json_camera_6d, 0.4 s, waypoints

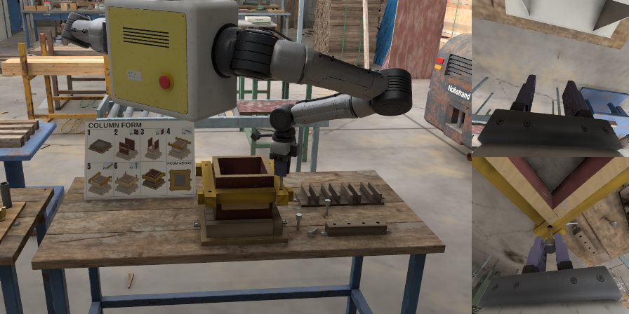R 143 42 1528, -1 93 36, 41 -33 85, 18. L -355 -204 2027, -1 93 36, -99 3 -10, 49. Camera 826, 2 -93 -36
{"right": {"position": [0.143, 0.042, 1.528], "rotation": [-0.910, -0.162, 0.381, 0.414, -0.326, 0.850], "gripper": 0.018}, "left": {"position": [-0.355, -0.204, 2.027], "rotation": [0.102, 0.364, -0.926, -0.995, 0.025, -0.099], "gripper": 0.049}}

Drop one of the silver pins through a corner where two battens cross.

{"right": {"position": [0.143, 0.059, 1.534], "rotation": [-0.910, -0.165, 0.381, 0.415, -0.327, 0.849], "gripper": 0.000}, "left": {"position": [-0.355, -0.204, 2.026], "rotation": [0.102, 0.364, -0.926, -0.995, 0.025, -0.099], "gripper": 0.049}}
